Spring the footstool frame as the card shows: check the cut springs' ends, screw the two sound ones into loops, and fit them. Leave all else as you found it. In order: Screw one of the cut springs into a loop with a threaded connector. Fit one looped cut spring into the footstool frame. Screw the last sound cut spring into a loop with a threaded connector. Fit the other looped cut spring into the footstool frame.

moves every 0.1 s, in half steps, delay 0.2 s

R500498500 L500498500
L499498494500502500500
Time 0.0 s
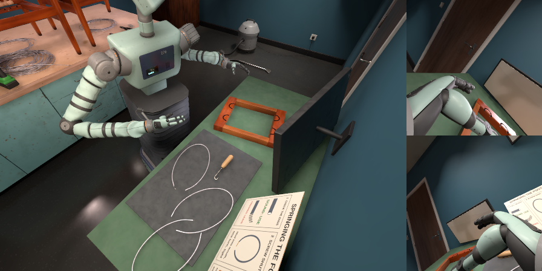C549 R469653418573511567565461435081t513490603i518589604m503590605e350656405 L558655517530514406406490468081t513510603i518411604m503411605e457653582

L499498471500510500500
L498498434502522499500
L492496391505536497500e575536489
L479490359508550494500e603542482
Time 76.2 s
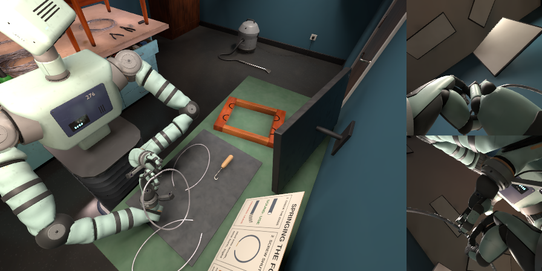C549 R461633328550415483440451563000t515532590i516542592m506538552e395645291 L467635332569496427493599488009t515476591i515445591m506463562e484640414

L498498501478496474500
L500500502478494474500
L500500500479496476500e477522494
L498498500487498485500
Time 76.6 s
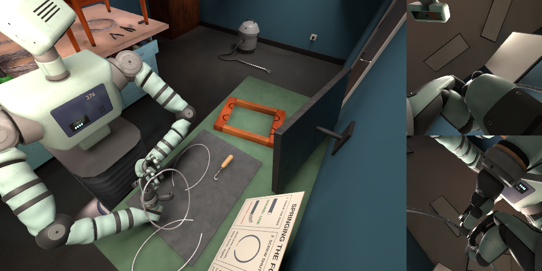C549 R461633328550415483440451563000t515532590i516542592m506538552e395645291 L466634332567469433513595470009t515476591i515445591m506463562e480645413

hold
hold
L500498502
hold
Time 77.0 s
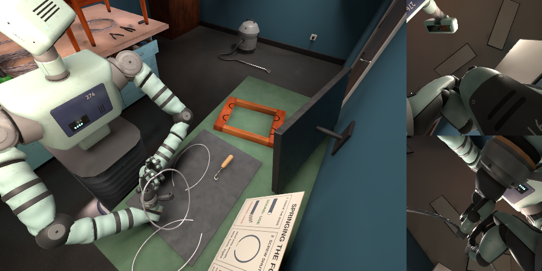C549 R461633328550415483440451563000t515532590i516542592m506538552e395645291 L466634332565458437523590463009t515476591i515445591m506463562e477648412

L500498500
L500498498t500498500i500502500
Lt500496500i500505500
Lt500496500
Lt500497500i501505500
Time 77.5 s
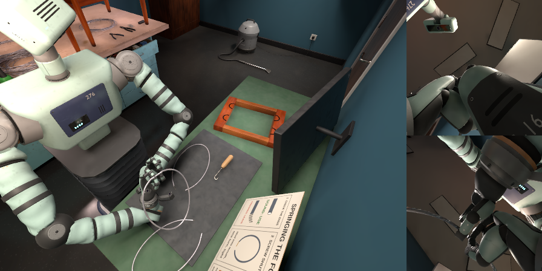C549 R461633328550415483440451563000t515532590i516542592m506538552e395645291 L467635332565458437523590463007t515475591i515446591m506463562e477648412

Li501505500
Lt500499500i501505500
Lt500497500i500505500
Lt500496500i500505500
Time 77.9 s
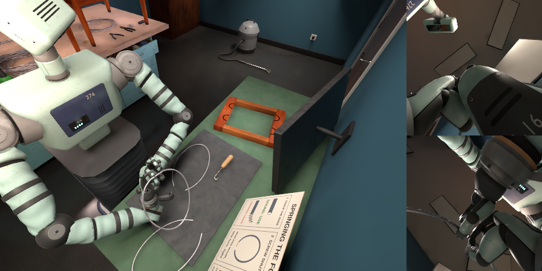C549 R461633328550415483440451563000t515532590i516542592m506538552e395645291 L467635332565458437523590463001t515471591i516453592m506463562e477648412

Lt500500499i500501500
Lt501492495i502508495m500500499
L500496502t503483489i504515488m500500497
Lt504478484i505519482
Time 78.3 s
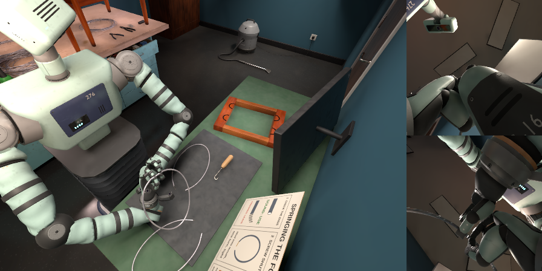C549 R461633328550415483440451563000t515532590i516542592m506538552e395645291 L467635332565458437523590463000t515470591i516456592m506463562e477648412

Rt501513491i502489492m500500501 Lt503481487i504517485m500500497
Rt501512492i502490493 Lt503482489i504517487m500500497
Lt502485492i503515490
Lt502488494i503513492m500500497
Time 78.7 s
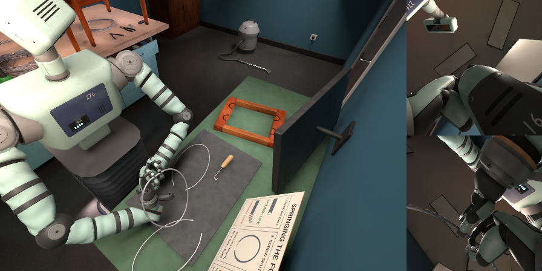C549 R462633328550415483440451563000t515532590i516542592m506538552e395645291 L467634332565458437523590463000t515467589i516457591m506463559e477648412

Lt501491495i502510493
Lt501493497i502507495
Rt502515490i503488491 Lt500496498i501505497m500500501
Rt501514491i502489493 Lt500498499i501503498
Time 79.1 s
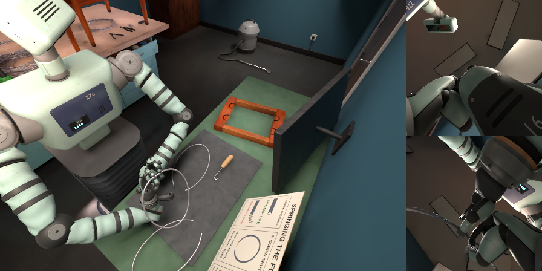C549 R462633328550415483440451563000t515532590i516542592m506538553e395645292 L467634332565458437522590463000t515468590i516457591m506463556e477648412

Rt502516489i503487490 Lm500500503
Rt502517488i503485489
Rt502516489i503487490
Rt502517488i503485489 Lt500497499
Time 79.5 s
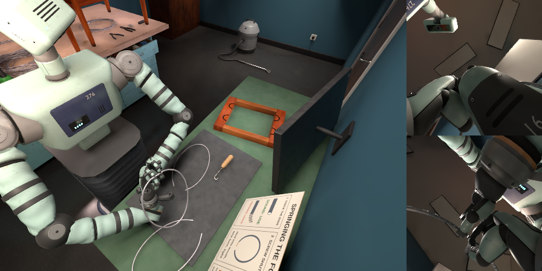C549 R462633328550415483440451563000t515532591i516542592m506538553e395645292 L467634332565458437522590463000t515469590i517457591m506463558e477648412

Rt503519486i504484487
Rt503521483i504482484
Rt504523481i505480482
hold
L498496501
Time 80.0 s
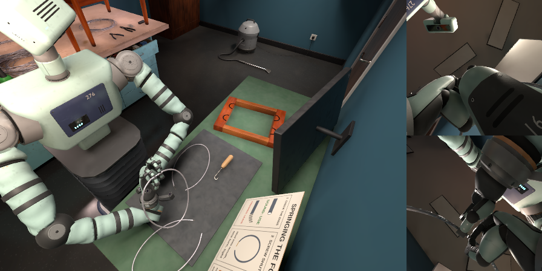C549 R462633328550415483440451563000t515532590i516542592m506538553e395645291 L467634332565458437522590463000t515469590i517457591m506463559e477648412

hold
Rt503522482i504481484 L498496501
Rt502518486i503485488m500500499
Rt502514490i503488492m500501498 L498496501
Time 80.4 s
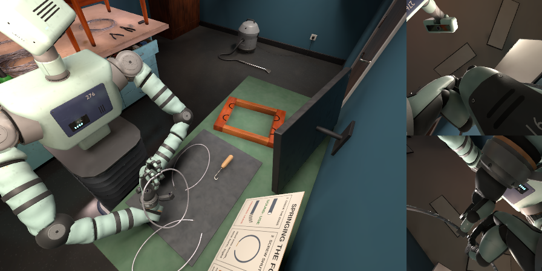C549 R462633328550415483440451563000t515533591i516542592m506538553e395645291 L467634332565458437522590464000t515469590i517457591m506463559e477648412

Rt501512492i502490494m500500499
R500498502
Ri502490493
hold
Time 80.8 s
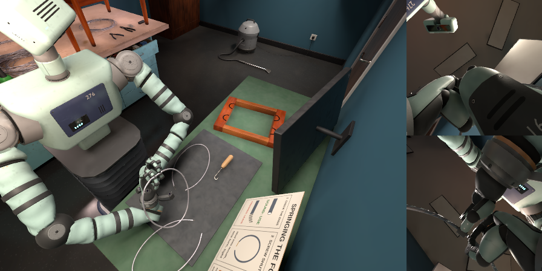C549 R461633328550415483440451563000t515533591i516542592m506538551e395645291 L466634332565458437523590463000t515469590i517457591m506463559e477648412

hold
hold
hold
hold
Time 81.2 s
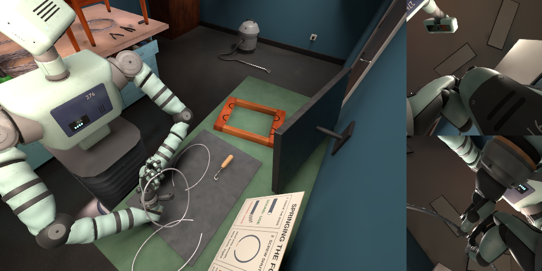C549 R462633328550415483440451563000t515532591i516542592m506538552e395645292 L467634332565458437523590464000t514469590i517457591m506463559e477648412

L498496500
R499496504
Rt501514491i502489492m500500501
Rt502516489i503487490
Rt502518487i503485488 Lt502496498i500504497
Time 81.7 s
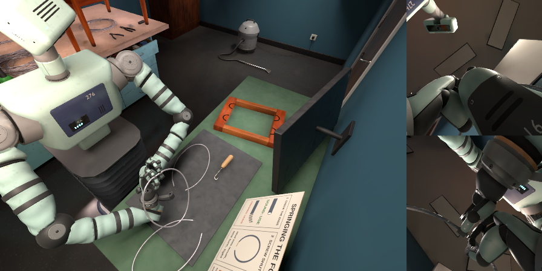C549 R462633328550415483440451563000t515532591i516542592m506538552e395645292 L467634332565458437523590463000t514469590i517457591m506463559e477648412

Rt503520485i504483486
Rt504522483i505481484 Lt503494498i501505497
Rt504523480i505480481
Lt502493497i501506496
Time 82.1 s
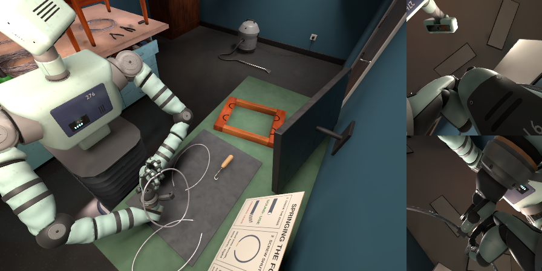C549 R462633328550415483440451563000t515532591i516542592m506538553e395645292 L467634332565458437523590463000t514469590i516457591m506463559e477648412

Lt502492496i500507495m499500499
Ri505480482 Li500508495
hold
Lt502491496i500509494
Lt503490495i501510494
